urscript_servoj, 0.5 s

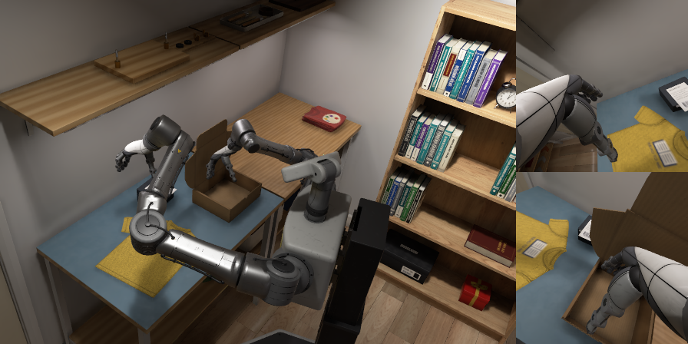R joints 17 65 4 134 74 -99 63, 493 -372 956, -23 30 -93, 94 -17 -29, 104, tips 9 -10 133, 25 112 135, 7 113 135, -11 113 131. L joints 94 27 -55 92 60 -102 76, 684 -57 1151, 0 0 -100, -100 0 0, 104, tips 9 10 133, 25 -112 135, 6 -113 135, -11 -113 131. Torso joints 646. Base. Camera -13 1072 2161, 19 -78 -60, -95 -31 10
servoj([0.2926, 1.1426, 0.0617, 2.3384, 1.2890, -1.7350, 1.1066]) # right
rq_move(0) # right
set_thumb([0.009, -0.010, 0.133]) # right
set_index([0.025, 0.112, 0.135]) # right
set_middle([0.007, 0.113, 0.135]) # right
set_ring([-0.011, 0.113, 0.131]) # right
servoj([1.6463, 0.4718, -0.9637, 1.6127, 1.0481, -1.7861, 1.3321]) # left
rq_move(0) # left
set_thumb([0.009, 0.010, 0.133]) # left
set_index([0.025, -0.112, 0.135]) # left
set_middle([0.006, -0.113, 0.135]) # left
set_ring([-0.011, -0.113, 0.131]) # left
set_torso([0.646])
set_base([0.000, 0.000, 0.0000])

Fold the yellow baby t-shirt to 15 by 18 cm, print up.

servoj([0.7037, 0.9859, -0.4954, 2.3987, 1.1095, -1.8237, 1.4611]) # right
servoj([1.6467, 0.4709, -0.9634, 1.6143, 1.0483, -1.7872, 1.3340]) # left
set_base([0.000, 0.000, 0.0003])
